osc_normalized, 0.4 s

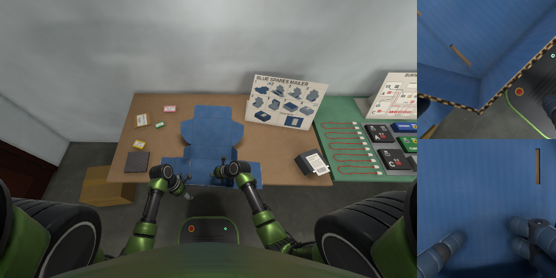R 392 -73 841, 17 -4 -98, -2 -100 3, 42, tips 0 -30 146, 12 29 147, -12 30 147. L 324 127 861, 24 -13 -96, -80 -59 -13, 110, tips 0 64 146, 12 -63 147, -12 -63 147. Base. Head 0 60. Camera 95 0 1771, 50 0 -87, 0 -100 0

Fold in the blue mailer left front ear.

[0.000, 0.000, 0.000, 0.000, 0.000, 0.000, 0.15, 0.000, 0.000, 0.000, 0.000, 0.000, 0.000, 0.000, -0.008, -0.006, 0.091, -0.320, 0.025, 0.008, -0.033, 0.005, -0.28, 0.000, -0.103, 0.001, 0.000, 0.007, -0.001, 0.000, 0.103, 0.000, 0.000, 0.000, 0.000, 0.000, 0.000]
